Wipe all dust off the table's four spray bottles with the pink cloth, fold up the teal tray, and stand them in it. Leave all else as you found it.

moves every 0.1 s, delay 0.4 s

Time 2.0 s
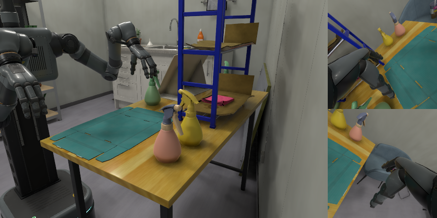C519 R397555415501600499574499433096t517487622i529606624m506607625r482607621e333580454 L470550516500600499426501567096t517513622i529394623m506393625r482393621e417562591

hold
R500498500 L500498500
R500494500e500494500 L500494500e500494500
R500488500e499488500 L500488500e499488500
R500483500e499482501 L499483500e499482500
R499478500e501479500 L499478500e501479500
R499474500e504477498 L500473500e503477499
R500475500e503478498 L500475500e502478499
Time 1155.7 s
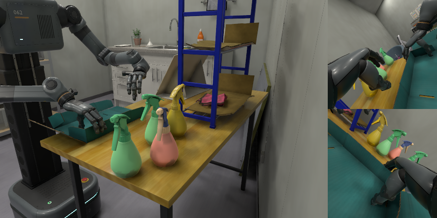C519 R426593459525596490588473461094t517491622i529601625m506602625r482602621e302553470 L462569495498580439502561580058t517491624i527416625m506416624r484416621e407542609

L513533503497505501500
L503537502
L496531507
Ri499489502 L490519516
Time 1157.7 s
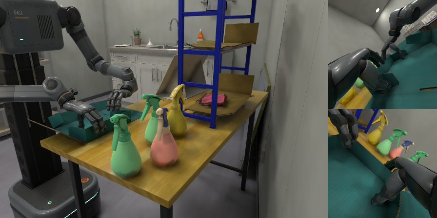C519 R426593459524597491589474461094t517492623i529603625m506602625r482602621e303553469 L438589492488573432512569572059t517492624i527416625m506416624r484416621e393551604

Ri499486503 L509501481t500499500
L510501485
L508501489
Lt499499500
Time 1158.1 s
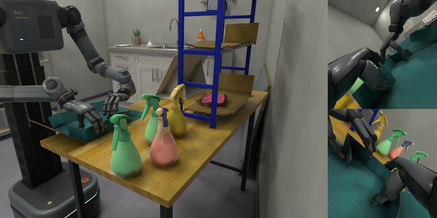C519 R426593459525596491588474461095t517492623i529604624m506602625r482602621e302553470 L439589481488573432512569572058t518491624i527416625m506416624r484416621e396551597

hold
Ri499491502 L501501500
Lt499500500
hold
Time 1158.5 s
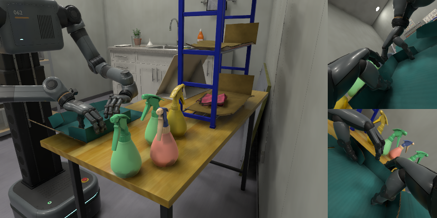C519 R426593459524597491589474461093t517492623i528600625m506602625r482602621e303553469 L442589475488573432512569572058t518490624i527416625m506416624r484416621e400550590

hold
Ri499491502 Lt500501500
Ri499492502
L502501500
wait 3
L496498520
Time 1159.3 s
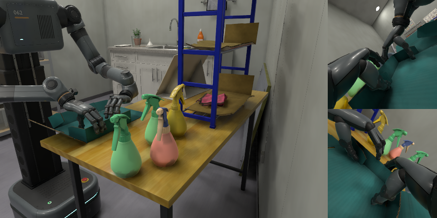C519 R426593459524597491589474461093t517492623i529601625m506602625r482602621e303553469 L442589474488573432512569572058t517490624i527416625m506416624r484416621e400550590

L492494541
L498493550
L508492547e494493535
L518487540
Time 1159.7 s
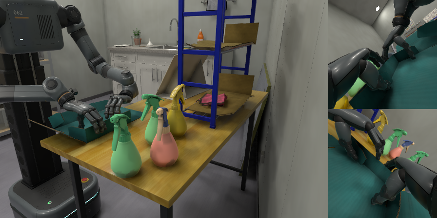C519 R426594459524597491589474461093t517492623i529601625m506602625r482602621e303553469 L442589475488573432512569571058t517491624i527416625m506416624r484416621e400550590

L521482533500501501500
L511480528500505501500
L496481526500509501500
L482488529500514501500
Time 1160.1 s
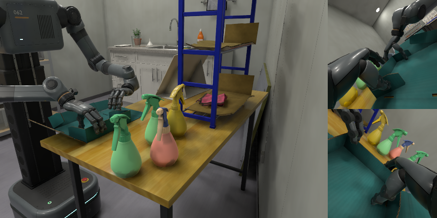C519 R426594459524597491589475461093t517492623i529601625m506602625r482602621e303553469 L444584498488573432512569572058t517491624i527416625m506416624r484416621e395548608

L471497533500517501500
L466501535500519501500
L465502536500519501500
L466502536500519501500e497490519
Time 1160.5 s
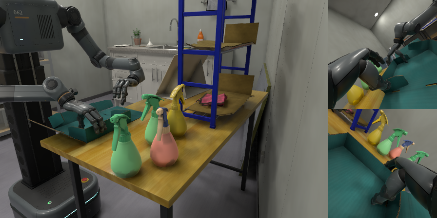C519 R426594459524597491589475461093t517492623i529601625m506602625r482602621e303553469 L442576511480573434521569570058t517491624i527416625m506416624r484416621e396545616

L466502535500519501500
L466502535500520501500
L468504533500518501500
L476513524500514501500
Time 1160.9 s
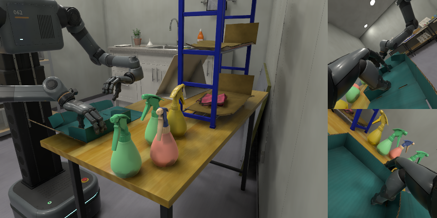C519 R426594459524597491589475461093t517492623i529601625m506602625r482602621e303553469 L427577527463573442539569562058t517491624i527416625m506416624r484416621e393541624

Ri499492502 L485523515500510501500
Rt500504501 L494533506
L501535500
Ri499491502 L510520492
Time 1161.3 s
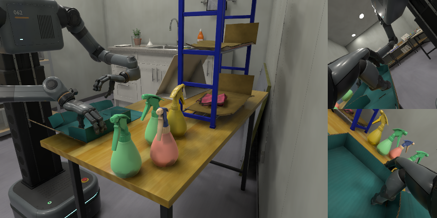C519 R426594459524597491589475461093t517492623i529602625m506602625r482602621e303553469 L413579541450573452552569550058t517491624i527416625m506416624r484416621e391538630

L519503486
L522491482
L521487480501500500500
Ri499491503 L518486477
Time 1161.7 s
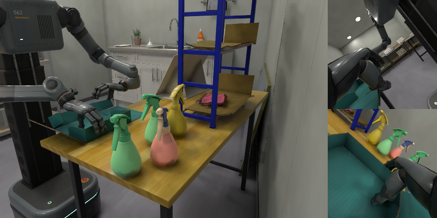C519 R426594459524597491589475461093t517492623i529601625m506602625r482602621e303553469 L413591542447572454554570548058t517491624i527416625m506416624r484416621e392542625

L514487474e516499486
L508488471
Ri499488503 L503490470
Ri499487503 L497493469
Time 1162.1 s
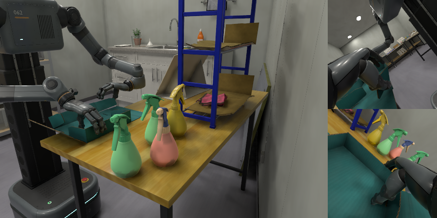C519 R426594459524597491589475461093t517492623i529601625m506602625r482602621e303553469 L421586533447572455554569548058t517491624i527416625m506416624r484416621e399542618

L492495469t499499500
L486498471
L483501474
L479504478
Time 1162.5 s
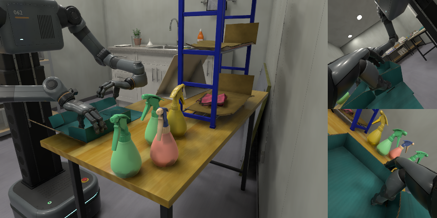C519 R426593459524597491588474461094t517492623i529602625m506602625r482602621e303553469 L422581521447572455554569548059t517491624i527416625m506416624r484416621e404543611

L477506482t500499500
L477508488
L478509492t500498500
L480509496
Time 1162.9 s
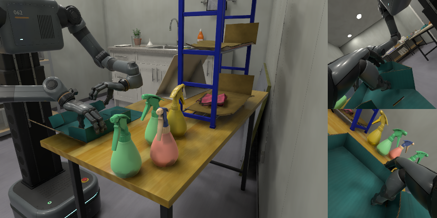C519 R426593459524597491589474461094t517491623i529601625m506602625r482602621e303553469 L416581511447572455554569548059t516491624i527416625m506416624r484416621e403545607

L482509499
L486508500t501499500
L489507501
Ri499490503 L494503501
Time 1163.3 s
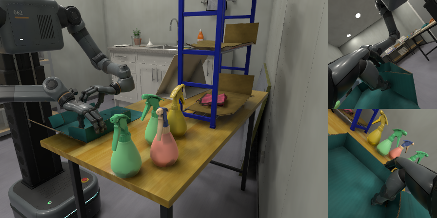C519 R426593459524597491589474461094t517491623i529601625m506602625r482602621e303553469 L406584506447572455554569548058t516491623i527416625m506416624r484416621e399548606

hold
hold
Rt501506501 Lt502501501
R495516500i499488503
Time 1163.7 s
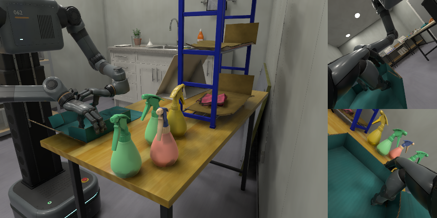C519 R426593459524597491589474462094t516491622i529602625m506602625r482602621e303553469 L400587507448572455554569548057t516490623i527416625m506416624r484416621e394549608

hold
Ri499487503 L502501499t502502500
L509496499
L519490500
L530484504
L537481510t499500500
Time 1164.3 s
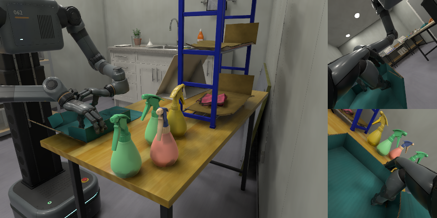C519 R426593459525596491589474462094t517492623i529602625m506602625r482602621e303553469 L400587507448572455554569548057t516489624i527416625m506416624r484416621e394549608

L536483521e517488508
Ri499487502 L531484530
Ri499487502 L521478530
Ri499487502 L510471523
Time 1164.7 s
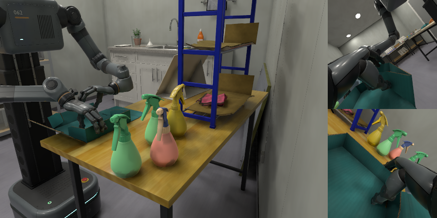C519 R427593459525596490588473462093t517493623i529602625m506602625r482602621e303553470 L410582508448572455554569548059t518491624i527416625m506416624r484416621e400546608

Ri499489501 L505468513501499500500
Rt501503501i499491501 L506473505501497499500
Ri499493500 L512498501502493498500
Ri500495500 L519524499504490497500
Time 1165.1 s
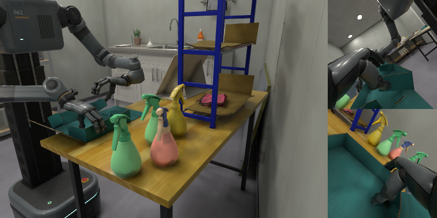C519 R427593459525596490588473462091t517493623i528600625m506602625r482602621e303553470 L420574519448572455554569548058t517491624i527416625m506416624r484416621e403542613

Ri500497499 L522539499505487497500
Rt501501500i500500499 L522542499504487496500
Ri500501500 L518536500504489497500
L514525500503492497500
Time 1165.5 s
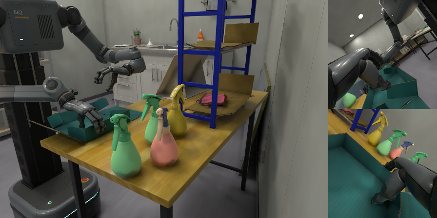C519 R426593459524597491589474462088t517495623i528597626m506602625r482602621e303553469 L425567523453575453552566554058t517491624i527416625m506416624r484416621e402540619

Rt502499500 L508513499502495498500
Ri500501500 L504506499
Ri500502500 Le502498502
L501501499
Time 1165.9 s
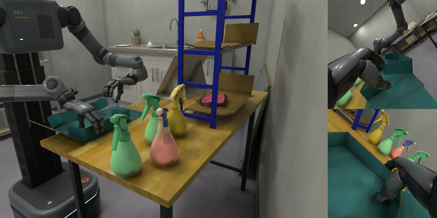C519 R426594459522597491589476462086t517497624i528598625m506602625r482602621e303553469 L433583523464579451544561566058t517491624i527416625m506416624r484416621e400542617

hold
Ri500500501
hold
Rt502499500 Lt501499500i500499500
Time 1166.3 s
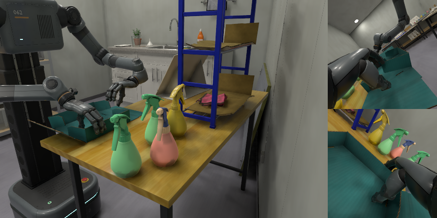C519 R426594459522597491589476462088t517497624i529601624m506602625r482602621e303553469 L434585523467580450543559568059t517491624i527416625m506416624r484416621e400542618

Ri500497501 Lt522493500i501486498m500493501r500498500
Lt546466492i503470493m500480502r499486500
Ri500496501 Lt553443475i505455482m500455495r497467495
Lt531428459i505456474m500443479r495449482
Ri500496501 Lt495434457i503475483m500456477r496457478
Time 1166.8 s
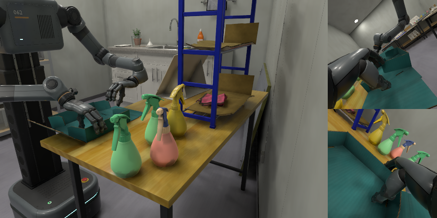C519 R426594459522597491589476462090t517497623i529604624m506602625r482602621e303553469 L434585523467580450543559568059t518491624i527415625m506416624r484416621e400542618

Rt503499500 Li501490491
Lt484482489i501496495m500492492r499490490
Lt492495498
Lt498499499r500498498
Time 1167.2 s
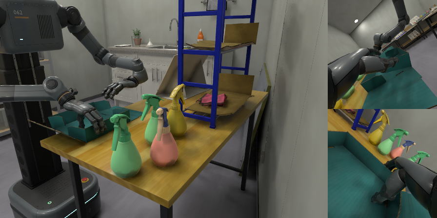C519 R426594459522597491589476462089t517497623i529602625m506602625r482602621e303553469 L434585523467580450543559568051t576438602i532370609m506371620r481382616e400542618

Lt498499500i500499499
hold
hold
Lt500500499
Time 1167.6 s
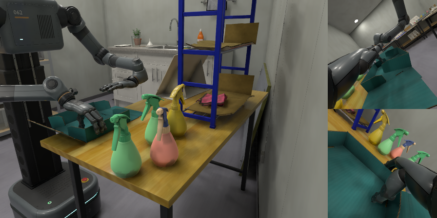C519 R426594459522597491589476462089t517497623i529602625m506602625r482602621e303553469 L434585523467580451543559568028t560398574i533359598m506348602r478356597e400542618

Lt501500500
Lt500500499
Lt499500500
Lt499500500
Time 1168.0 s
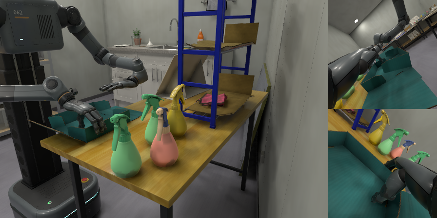C519 R426594459522597491590476462089t517497623i529602625m506602625r482602621e303553469 L434585523467580451543559568028t558397574i533358596m506347602r478356597e400542618

hold
hold
hold
hold
hold
hold
hold
hold
hold
hold
hold
hold
hold
Rt503499500
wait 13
Ri500497501
hold
hold
Ri500496501
hold
hold
hold
hold
hold
hold
hold
hold
Ri500497501
hold
Ri500496501
hold
hold
hold
hold
hold
hold
hold
hold
hold
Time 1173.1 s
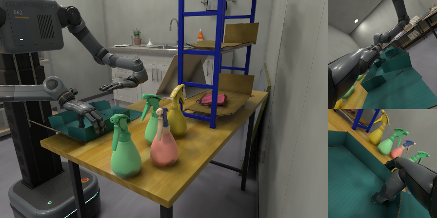C519 R426594459522597491590476462088t517496623i528600625m506602625r482602621e303553469 L434585523467580451543559568028t558397574i533358596m506347602r478356597e400542618

hold
hold
hold
hold
hold
hold
Ri500496501
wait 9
L495516497500499500500
L490529496500498500500
L491527497500498500500
L498519499
L501514499
L503513498
L503513497
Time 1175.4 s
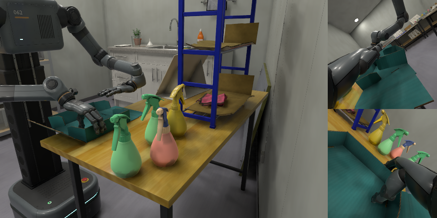C519 R426594459522597491590476462088t517496623i528600625m506602625r482602621e303553469 L432592522468580450542560569028t558397574i533358596m506347602r478356597e398543617

Ri500496501 L504512496
L505511495
L506512494
L506512493
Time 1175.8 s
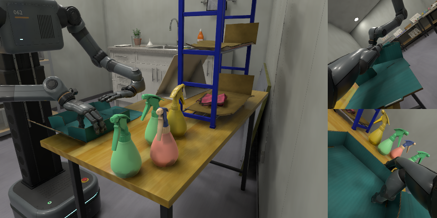C519 R426594459522597491590476462088t517496623i528600625m506602625r482602621e303553469 L432598522468580449542560569028t558397574i533358596m506347602r478356597e397545614

L505510494
L504508495
L503507496
Ri500496501
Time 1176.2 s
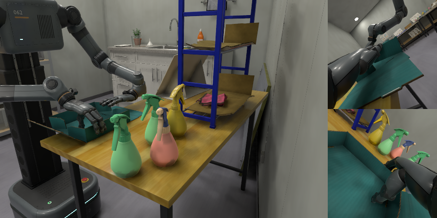C519 R426594459522597491590476462088t517496623i528600625m506602625r482602621e303553469 L434603519468580449541560569028t558397574i533357596m506347602r478356597e400546609

L501504499i500501502
hold
hold
Ri500495501 Li500501501
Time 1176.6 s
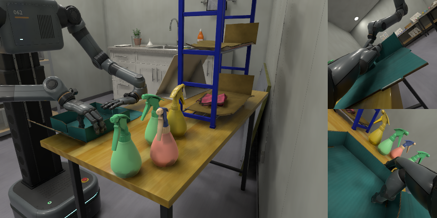C519 R426594459522597491590476462088t517496623i528600625m506602625r482602621e303553469 L435606518468580449541560569028t558397574i533357596m506347602r478356597e401546606

Li500501501
hold
Li500501501
L501503499
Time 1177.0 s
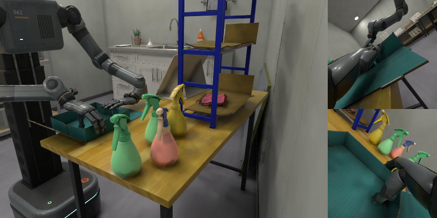C519 R426594459522597491590476462088t517496623i528599625m506602625r482602621e303553469 L435606518468580450541560569029t558397574i533356596m506347602r478356597e401546606

L501504499i500502502
L500503499
Ri500496501
hold
Lr500501501
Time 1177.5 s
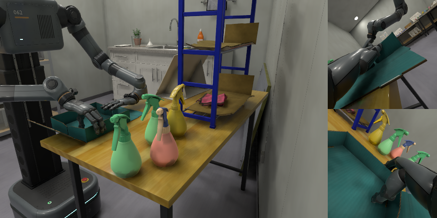C519 R426594459522597491590476462088t517496623i528598625m506602625r482602621e303553469 L435607518468580449541560569028t558397574i533357596m506347602r478355597e401547606

Lt502500500
hold
L501504500t499500500
Lt499500500
R497513498 Li500502502
R498508498t503496499i500499500m500505500r500505500 L500504500
R500501497 L500505500
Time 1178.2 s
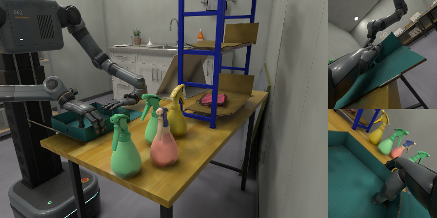C519 R426594459522597491590476462088t517496623i528598625m506602625r482602621e303553469 L435607518468580449541560569028t559397574i533357596m506347602r478356597e401547605

R504493495t503496499 Li500503503
R506483495 Lr500502502
R507473496t498495500i501505499 Li500502503
R505473497t497495500i501507499
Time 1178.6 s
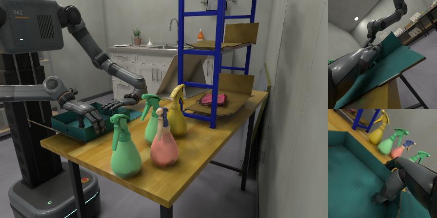C519 R426594459522597491590476462088t518496623i528598625m506603625r482603621e303553469 L435607518468580449541560569028t558397574i533357596m506347602r478355596e401547605

R503484499t497496500i501507499 Lr500502502
Ri500504499 L500505500i499504505r500502502
Rt499500500 Lr500502503
Lr500501502
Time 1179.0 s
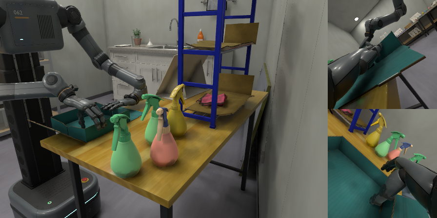C519 R428585457524597490589474462096t520489622i528600625m506607625r482607621e305552467 L435607518468580449541560568029t558397574i533357595m506347602r478356597e401547605

Li499505506r500502502
Lr500502502
R500500499
R498499500 L500505501r500501502
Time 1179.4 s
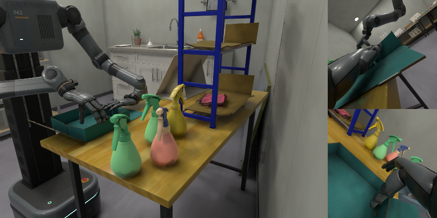C519 R428583457524597490589474462096t517487622i529606624m506607625r482607621e305552466 L435607518468580449541560568029t558397574i533356595m506347602r478355597e401547605

Li499505506
R500501500 Lr500501502
L500505501r500501502
Lr500503503
R497495498501498503500t500504501i500496501m500496500r500495500 L500505500r501505505
R486483494504495511500t500510502i499490501m500490500r501490500 Lr501506506
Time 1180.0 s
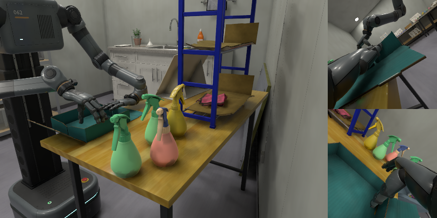C519 R428582457524597490589474462096t517487622i529606623m506607625r482607621e305552466 L435607518468580449541561568029t558397574i533357596m506347602r478355597e401547605

R477475491506491517500t500510501i499489501m500488500r501488500 L500506501r501506506
R474477489507487518500t500512500i499488500m500488500r501488500 L500506501r500501500
R474484487509484518500t500511500i499488500m500488500r501488500 Lr500501499
R474493484511481517500t499512500i499488500m500488500r501488500 L500506501t501500500r500500499
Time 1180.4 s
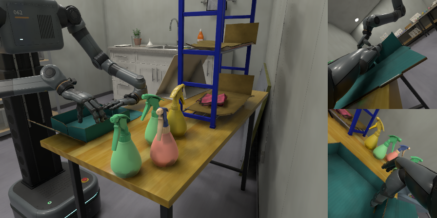C519 R425579456517598493592481464094t517492623i529601625m506603625r482602621e304550462 L435606517469579448542561567027t558397574i533359599m506347602r478356598e401547605

R474499482512480515500t500505500i500499500m500499500r501494500 L500505501t499500500r500501499
R475501482512480512500t500515500i500494500m500497500r500495500 Lr500501499
R476502483512480508500t500503500i500497500m500496500 Li500502502r500501498
R477502482513479503500t500508500i500495500m500496500 Li500501501
